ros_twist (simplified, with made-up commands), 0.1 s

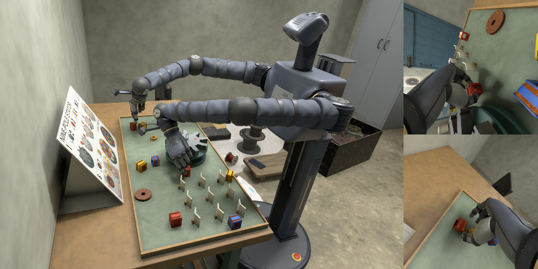R 667 -327 73, 0 0 -100, 4 -100 0, 27, tips 15 18 124, 15 75 125, 6 44 75, -10 40 66, -21 39 60. L 539 69 46, -45 8 -89, -17 -98 0, 14, tips 15 -27 124, 16 -69 125, 6 -44 71, -10 -40 63, -21 -39 57. Base. Camera 795 809 628, -34 -81 -48, -93 34 9

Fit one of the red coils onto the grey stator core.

right_twist: {linear: {x: 0.000, y: 0.000, z: 0.000}, angular: {x: 0.00, y: 0.00, z: 0.00}}
right_gripper: {position: 0.026}
right_thumb: {thumb_x: 0.000, thumb_y: 0.000, thumb_z: 0.000}
right_index: {index_x: 0.000, index_y: 0.000, index_z: 0.000}
right_middle: {middle_x: 0.000, middle_y: 0.000, middle_z: 0.000}
right_ring: {ring_x: 0.000, ring_y: 0.000, ring_z: 0.000}
right_little: {little_x: 0.000, little_y: 0.000, little_z: 0.000}
left_twist: {linear: {x: 0.001, y: -0.001, z: 0.073}, angular: {x: 0.00, y: 0.00, z: 0.00}}
left_gripper: {position: 0.000}
left_thumb: {thumb_x: 0.000, thumb_y: 0.000, thumb_z: 0.000}
left_index: {index_x: 0.000, index_y: 0.000, index_z: 0.000}
left_middle: {middle_x: 0.000, middle_y: 0.000, middle_z: 0.000}
left_ring: {ring_x: 0.000, ring_y: 0.000, ring_z: 0.000}
left_little: {little_x: 0.000, little_y: 0.000, little_z: 0.000}
cmd_vel: {linear: {x: 0.000, y: 0.000}, angular: {z: 0.00}}
